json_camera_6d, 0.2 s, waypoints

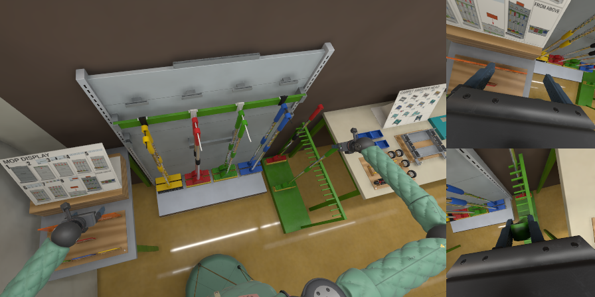R 688 -16 1348, -19 0 98, 97 -18 18, 30. L -593 284 984, -20 -10 97, 97 -18 18, 102. Base. Camera 1355, 9 -41 -91
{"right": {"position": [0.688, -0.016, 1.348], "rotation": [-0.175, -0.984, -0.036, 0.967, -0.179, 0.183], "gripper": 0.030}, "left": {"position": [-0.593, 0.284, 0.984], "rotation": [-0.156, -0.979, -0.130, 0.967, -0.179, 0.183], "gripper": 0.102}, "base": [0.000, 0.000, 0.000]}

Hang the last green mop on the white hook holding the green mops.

{"right": {"position": [0.688, -0.016, 1.348], "rotation": [-0.178, -0.983, -0.037, 0.967, -0.182, 0.177], "gripper": 0.000}, "left": {"position": [-0.593, 0.284, 0.984], "rotation": [-0.156, -0.979, -0.131, 0.967, -0.179, 0.183], "gripper": 0.102}, "base": [0.000, 0.000, 0.000]}
